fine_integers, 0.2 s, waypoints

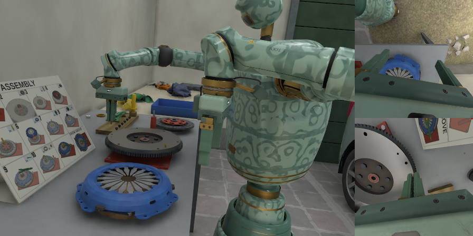R 587 -167 121, 0 1 -100, 88 -47 -1, 4. L 379 363 189, 0 0 -100, 51 86 0, 110. Base. Camera 589 902 386, -23 -95 -23, -97 22 9
58710,-16721,12147,-26815,-16173,-27,362,37869,36312,18948,-8379,-30266,-40,11000,0,0,0

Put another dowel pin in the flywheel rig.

58471,-12140,12522,-26793,-16172,-71,0,37855,36331,18947,-8383,-30289,-5,11000,-1,-1,0
